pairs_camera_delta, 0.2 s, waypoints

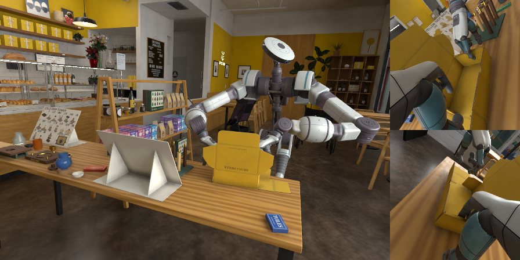R 97 201 1331, -13 97 21, 88 21 -43, 47, tips 22 12 153, 21 104 154, 9 54 92. L 349 186 1271, -12 99 5, 91 9 41, 34, tips 23 -21 138, 23 -95 140, 9 -54 92. Base. Camera 530, 4 -98 -21

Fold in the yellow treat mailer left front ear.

R: position x=-3 y=+23 z=+7 rotation rx=+3.7 ry=+0.4 rz=+2.1 grip=+1 thumb thumb_x=+0 thumb_y=-1 thumb_z=+0 index index_x=+0 index_y=-2 index_z=+0 middle middle_x=+0 middle_y=+2 middle_z=+5 | L: position x=+40 y=+13 z=+28 rotation rx=+2.6 ry=-9.0 rz=-0.6 grip=+1 thumb thumb_x=+0 thumb_y=+1 thumb_z=+0 index index_x=+0 index_y=+0 index_z=-1 middle middle_x=+0 middle_y=+0 middle_z=+0 | base forward=+0 left=+0 turn_left=+0.0
